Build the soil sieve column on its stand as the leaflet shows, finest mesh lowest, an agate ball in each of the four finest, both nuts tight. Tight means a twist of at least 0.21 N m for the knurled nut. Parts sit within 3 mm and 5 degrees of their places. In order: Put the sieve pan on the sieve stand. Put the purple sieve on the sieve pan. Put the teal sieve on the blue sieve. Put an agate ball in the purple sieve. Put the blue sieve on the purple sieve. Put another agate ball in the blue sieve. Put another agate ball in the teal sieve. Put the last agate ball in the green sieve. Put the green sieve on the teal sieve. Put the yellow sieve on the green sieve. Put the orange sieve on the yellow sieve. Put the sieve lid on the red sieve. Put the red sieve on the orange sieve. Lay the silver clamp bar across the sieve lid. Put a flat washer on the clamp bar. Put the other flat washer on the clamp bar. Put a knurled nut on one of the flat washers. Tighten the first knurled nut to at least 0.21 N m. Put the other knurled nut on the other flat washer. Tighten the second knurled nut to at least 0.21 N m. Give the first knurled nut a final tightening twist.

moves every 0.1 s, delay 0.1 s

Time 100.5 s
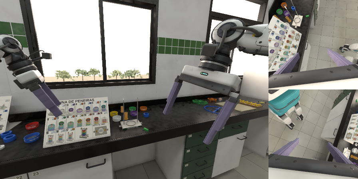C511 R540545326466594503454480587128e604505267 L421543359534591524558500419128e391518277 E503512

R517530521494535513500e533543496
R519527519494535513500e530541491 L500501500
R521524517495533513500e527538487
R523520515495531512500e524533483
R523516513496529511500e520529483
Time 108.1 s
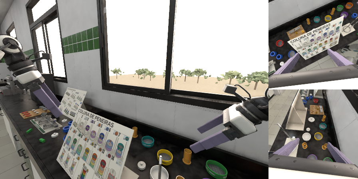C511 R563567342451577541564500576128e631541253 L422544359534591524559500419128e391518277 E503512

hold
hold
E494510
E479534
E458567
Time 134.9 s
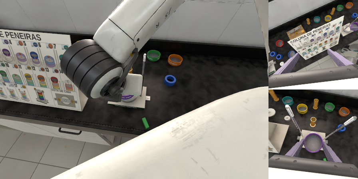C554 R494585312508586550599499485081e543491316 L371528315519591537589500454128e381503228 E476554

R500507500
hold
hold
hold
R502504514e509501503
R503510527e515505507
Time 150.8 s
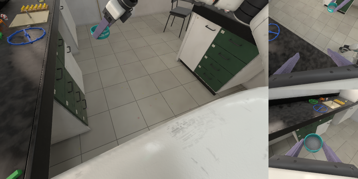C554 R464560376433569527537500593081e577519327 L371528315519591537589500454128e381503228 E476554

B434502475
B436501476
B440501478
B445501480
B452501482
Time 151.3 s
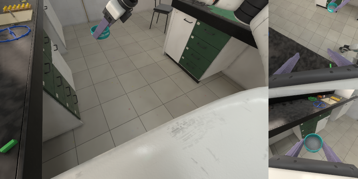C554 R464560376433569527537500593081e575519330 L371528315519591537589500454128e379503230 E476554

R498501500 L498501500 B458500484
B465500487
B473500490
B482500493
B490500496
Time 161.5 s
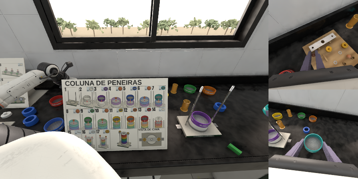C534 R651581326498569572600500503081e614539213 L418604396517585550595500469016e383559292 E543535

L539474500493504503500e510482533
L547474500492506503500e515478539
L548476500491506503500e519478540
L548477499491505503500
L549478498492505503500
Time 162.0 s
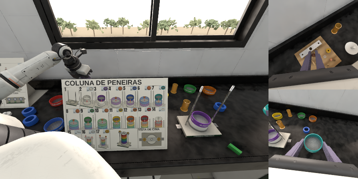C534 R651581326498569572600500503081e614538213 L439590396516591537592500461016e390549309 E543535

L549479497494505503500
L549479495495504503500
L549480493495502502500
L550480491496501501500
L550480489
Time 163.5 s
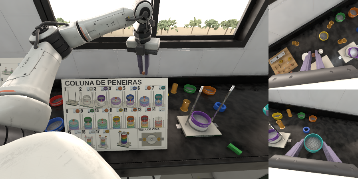C534 R651581325498569572600500503081e614538213 L518559375510596528593500464016e441516340 E543535

L546486477501493499500e545480495
L546486476501493499500
L546485475502493499500
L545486475502492500500
L545487475502492500500
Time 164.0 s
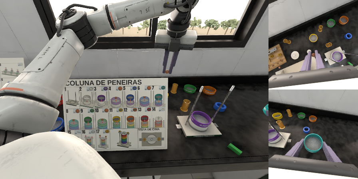C534 R651581326498569572600500503081e614538213 L543551362508595531597500477016e466507336 E543535

L545488474501492499500
L545489473501492499500
L545492473502491499500
L545497473502491499500
L541506476502492500500
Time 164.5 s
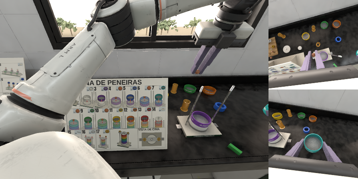C534 R651581326498569572600500503081e614538213 L568545347502594534600500493016e494502322 E543535

L535516480502494500500
L523528488501496499500
L510537496
L502543500
L500545500
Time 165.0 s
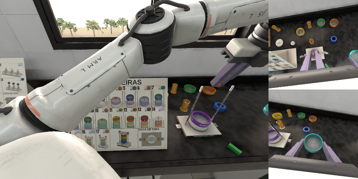C534 R651581326498569572600500503081e614539213 L583556338499593536600500503016e510509311 E543535

L500545499
L500545500
L500545500
L500543500
L500534500
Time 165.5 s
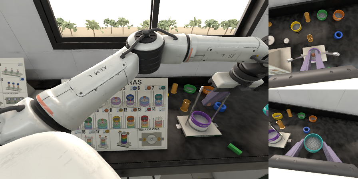C534 R651581325498569572600500503081e614539213 L583581338499593536600500503016e509519318 E543535

L500523500
L499511500
hold
L500500500
hold
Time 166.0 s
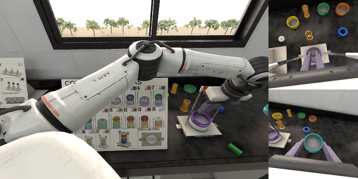C534 R651581325498569572600500503081e614539213 L583592338499593536600500503016e509524320 E543535

L500502500
L500514499
L500525499
L501526499
L501520500500500500510
L500511500500500500508
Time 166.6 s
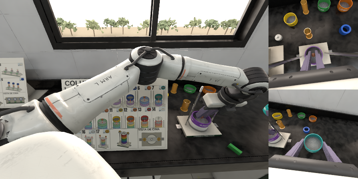C534 R651581325498569572600500503081e614539213 L583601338499593536600500503016e510528320 E543535

hold
L500500500
hold
hold
L500498500
L500489500
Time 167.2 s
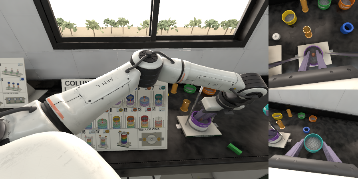C534 R651581326498569572600500503081e614539213 L583603338499593536600500503024e510529320 E543535

L500477499
L500466498
L500458498
L500455498
L500455498
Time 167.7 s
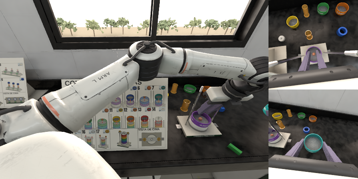C534 R651581326498569572600500503081e614539213 L583589337499593536600500503024e509523319 E543535

L500455498
L500455498
L501455498
L500455498
L500454498
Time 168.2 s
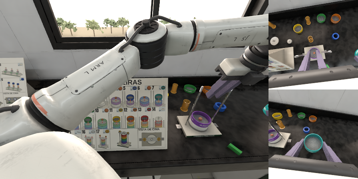C534 R651581326498569572600500503081e614539213 L583565336499594535600500503024e510512314 E543535

L499453499501500500540
L496451500502503500540
L491450501503507500540
L484454503505512500540
L479461505506516500540
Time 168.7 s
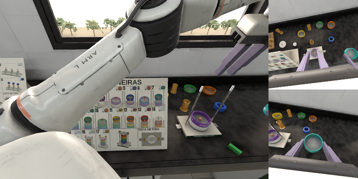C534 R651581326497569572600500503081e614539213 L581538336501593537600500498043e510502305 E543535

L477470506506517499540
L477477506506517499537e456482523
L477481506506517498500
L477484505506517498500
L477487505506517498500
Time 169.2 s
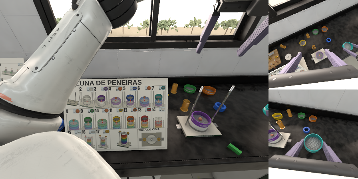C534 R651581326497569572600500503081e614539213 L569522339517587546594500467104e489491316 E543535

L477489506505517498500
L477490506505517497500
L477492506505518496500
L477493506505518496500
L477493506504517496500
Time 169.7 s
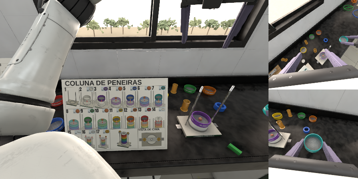C534 R651581326497569572600500503081e614539213 L557516342537580547578500437104e465493328 E543535

L477494506504517496500
L476495506504517496500
L474495506503517495500
L473495506503517495500
L471495506503517494500
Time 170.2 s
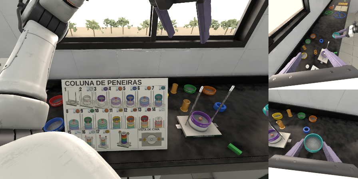C534 R651581326497569572600500503081e614539213 L544513345558572537554500416104e442504335 E543535

L470495506503517494500
L467496506502517493500
L463497505502517493500
L458497506502516492500
L454498505501516492500
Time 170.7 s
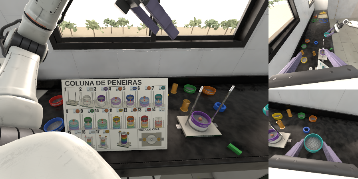C534 R651581325497569572600500503081e614539213 L526510349576562519524500403104e420520334 E543535

L450500504501513492500
L448501503501510493500
L448503502500507494500
L448505501500503495500
L448509499500499496500
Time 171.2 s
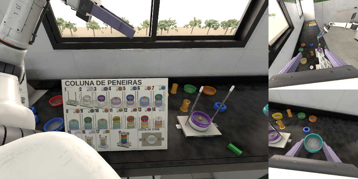C534 R651581325497569572600500503081e614539213 L499510351587549502502500400104e401536323 E543535

L448512497500497497500e480525474
L450517496500497499500
L453523495500498502500
L455530495499499504500
L456533494499500505500
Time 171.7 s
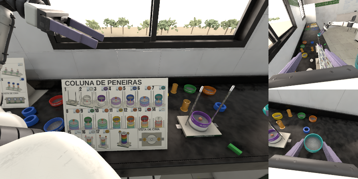C534 R651581325497569572600500503081e614539213 L471518350589545506506500400104e389549308 E543535

L458536494499501506500e493517480
L460537494500502507500e494515480
L462540494500502508500e490506473
L463542493499502508500e487497466
L463542492499503509500e487490464
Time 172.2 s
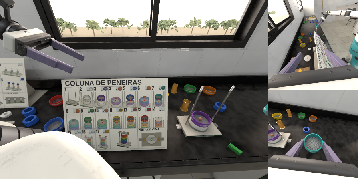C534 R651581325497569572600500503081e614539213 L449538347584554504504501400104e384557294 E543535

L464543492500503509500e488483464
L466544492500503510500e490480466
L466544492500503510500e493479471
L466545493500503510500e496487479
L467547493500504510500e497488483
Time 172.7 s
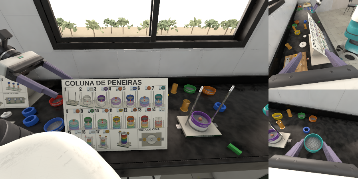C534 R651582326497569572600500503081e614539213 L429562343574567499498500400104e378550276 E543535

L468547492500504511500e498488486
L469546492501504511500
L469547492501504511500
L470547492501504511500
L475539494501503510500
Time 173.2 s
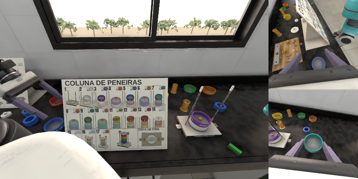C534 R651581326498569572600500503081e614539213 L412587339560580495491500400104e377546268 E543535

L482530495501503508500
L488520496500502505500
L492512498500501503500
L496506499
L499502500500500501500
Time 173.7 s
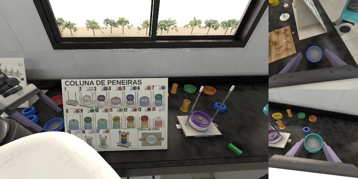C534 R651581325498569572600500503081e614539213 L402602336550586493486500401104e377547266 E543535

hold
hold
hold
hold
L502512498500500500496e501508497
L503523497
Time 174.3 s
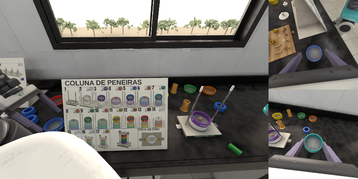C534 R651581326498569572600500503081e614538213 L402603336549587493486500401104e377548266 E543535

L502524498500500500496
L501518500
L500510500500500500496
hold
L500500500500500500496
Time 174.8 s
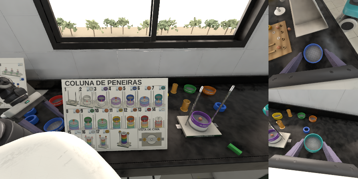C534 R651581325498569572600500503081e614539213 L403613335550586493486500401100e377551266 E543535

hold
L500500500500500500496
hold
L500500500500500500496
L500500500500500500496
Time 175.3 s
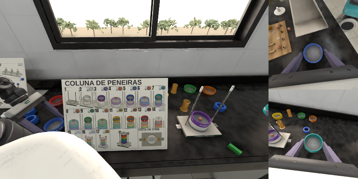C534 R651581325498569572600500503081e614539213 L403613335550586493486500401092e377551266 E543535

hold
hold
hold
L500500500500500500496
hold
L500500500500500500496
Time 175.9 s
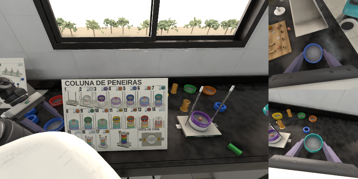C534 R651581325498569572600500503081e614539213 L403613335550586493486500401084e377551266 E543535

hold
L500500500500500500496
hold
L500500500500500500496
L500500500500500500505
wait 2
L500487500
L501475501
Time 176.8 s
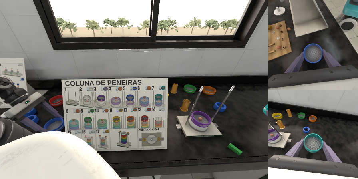C534 R651581325498569572600500503081e614539213 L403612335550586493486500401080e377551266 E543535

L503474504
L507479511500499500500e500498509
L514481525500498500500
L521480537500497500500
L525481543500497500500
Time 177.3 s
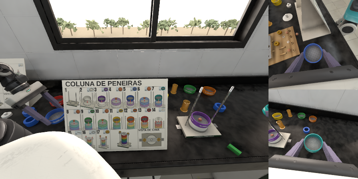C534 R651582326498569572600500503081e614539213 L408600343549587494488500401080e377548270 E543535

L526483545501496500500
L526484545501496500500e508495540
L526484545501496500500e511497541
L527484546500496500500e515496543
L527485546501496500500e518494544
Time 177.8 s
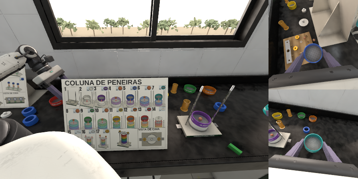C534 R651581325498569572600500503081e614539213 L422590367550587497494499400080e381543293 E543535

L527486545501496500500
L528485544501496500500
L532484541501495500500
L536483538501493500500
L539482533501492500500
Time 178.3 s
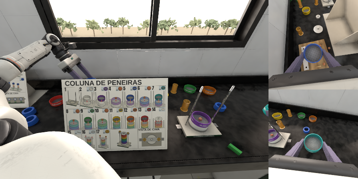C534 R651581325498569572600500503081e614539213 L439582391550587501502499400080e394540316 E543535

L543481527501491500500
L546480520501490500500
L548480513501490500500
L550480506501489500500
L550480500500488500500
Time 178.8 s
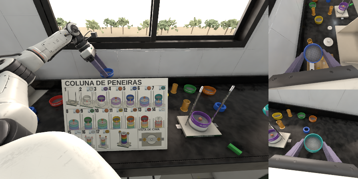C534 R651581325498569572600500503081e614539213 L464571402549587510520500402080e406538328 E543535

L550480495500488499500
L549482490500488499500
L548483486500488499500
L548483484500488499500e515492509
L547483481500488500500e517489509
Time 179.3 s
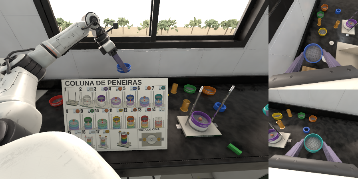C534 R651581326498569572600500503081e614539213 L491561397545587521542500409080e413536333 E543535

L545484478500488500500
L544485476500488499500
L544485475499488499500
L544486474499489500500
L544486473500489500500
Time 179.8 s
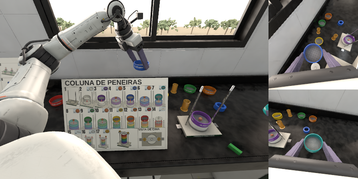C534 R651581325498569572600500503081e614538213 L515553384539587531562500421080e425530338 E543535

L543486473500488499500
L543486473500488499500
L543487473500488500500e547479503
L543487472500488500500e548477499
L543487471500487500500e550479495
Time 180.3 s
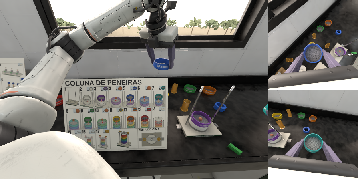C534 R651581325498569572600500503081e614539213 L539545369531587539578500437080e447521342 E543535

L542487472500487499500e552481491
L542488471500487499500e553479485
L542489470500487500500e554480480
L541489469500487500500e555483475
L541490469501486499500e552478467
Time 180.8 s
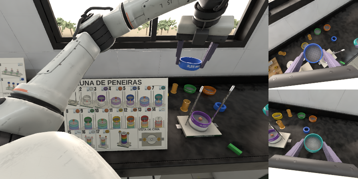C534 R651581326498569572600500503081e614539213 L564538351519587545592500461080e482508332 E543535

L539493468501484499500e551480460
L536496466501484499500e549485457
L528508467500484499500e541493462
L519520471500485499500e532502472
L512535478500488499500e522511486
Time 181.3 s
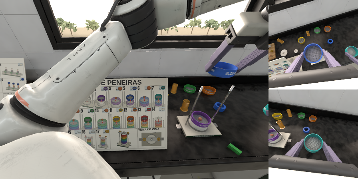C534 R651581326498569572600500503081e614538213 L580539335506587550599500488080e502501314 E543535

L508546484500492500500e515519498
L505551490500495500500e511522505
L503551493500496500500
L502552495499497500500
L502553496
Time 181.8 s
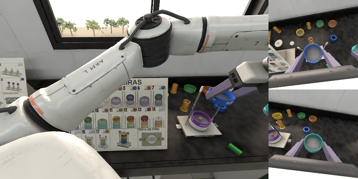C534 R651581325498569572600500503081e614539213 L583565328499586550600500502080e510511312 E543535

L501551498500499500500
L500545499
L500532499
L500519499
L500508500
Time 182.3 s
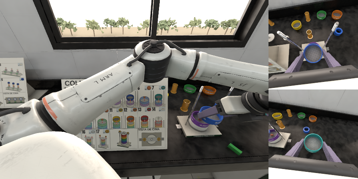C534 R651581325498569572600500503081e614538213 L583588327498586550600500503080e513522315 E543535

L500502500
hold
hold
L500504514
L500510526
L499514523
